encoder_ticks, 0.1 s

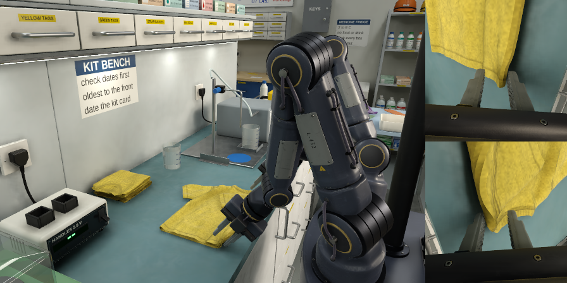R joints -13 28 8 145 -128 40 47, 380 -130 34, 61 2 -80, 79 3 61, 30. L joints -27 25 -14 148 -141 33 59, 372 166 33, 61 2 -80, -79 -2 -61, 30. Torso joints 528. Base. Camera 58 833 567, 44 -84 -33, -89 -46 1
1897,2368,2138,3702,588,2498,2581,30,1744,2336,1885,3735,449,2425,2723,30,528,0,0,2048

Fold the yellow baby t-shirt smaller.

1851,2301,2113,3688,748,2424,2438,34,1653,2281,1804,3726,568,2339,2610,33,529,0,0,2048
